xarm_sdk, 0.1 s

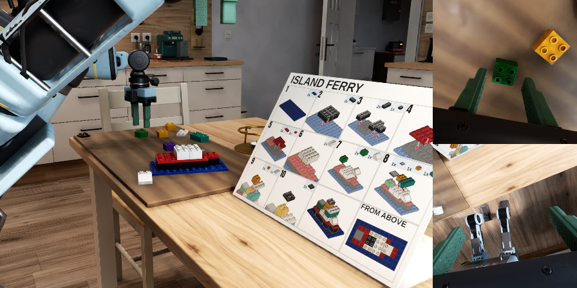R 419 -199 371, 0 0 -100, 0 -100 0, 110. L 443 568 59, 0 0 -100, 47 -88 0, 46. Base. Camera 190 -823 341, 34 91 -25, 94 -35 0
right.set_servo_cartesian([419.1, -198.8, 370.9, -180.0, 0.0, 0.0])
right.set_gripper_position(850)
left.set_servo_cartesian([442.9, 567.7, 59.2, 179.8, 0.1, 27.9])
left.set_gripper_position(359)
base.move(0.0, 0.0, 0.0)

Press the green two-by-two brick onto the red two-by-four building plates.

right.set_servo_cartesian([419.4, -198.5, 370.7, -180.0, 0.0, 0.0])
left.set_servo_cartesian([442.1, 566.9, 51.7, 179.8, 0.0, 27.9])
